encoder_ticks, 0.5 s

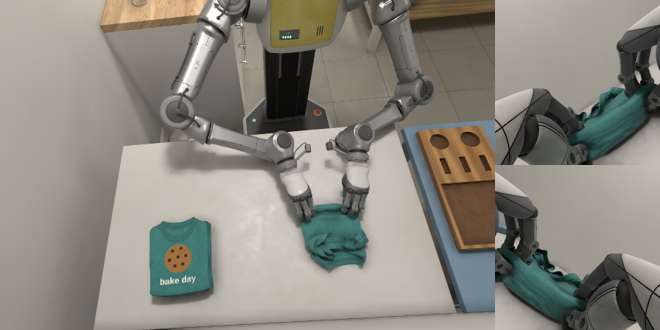R joints 59 45 -91 105 -20 -61 114, 693 -60 22, 55 18 -82, 81 12 57, 1, tips 18 47 131, 22 64 136, 7 64 136, -11 59 132. L joints 32 31 -54 104 -20 -55 75, 692 63 22, 54 -17 -82, -82 11 -57, 1, tips 19 -48 131, 27 -66 136, 7 -66 135, -11 -60 132. Torso joints 650. Base. Camera 964 -202 938, -45 -4 -89, 8 99 -8
2722,2558,1010,3237,1825,1359,3342,1,18,47,131,22,64,136,7,64,136,-11,59,132,2413,2398,1433,3231,1825,1425,2898,1,19,-48,131,27,-66,136,7,-66,135,-11,-60,132,650,0,0,2048

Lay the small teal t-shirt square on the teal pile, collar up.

2739,2565,1010,3253,1860,1356,3326,0,22,82,110,21,38,123,6,49,129,-11,57,132,2424,2401,1436,3243,1845,1411,2888,0,22,-80,111,21,-38,123,6,-51,129,-11,-59,131,651,0,0,2048
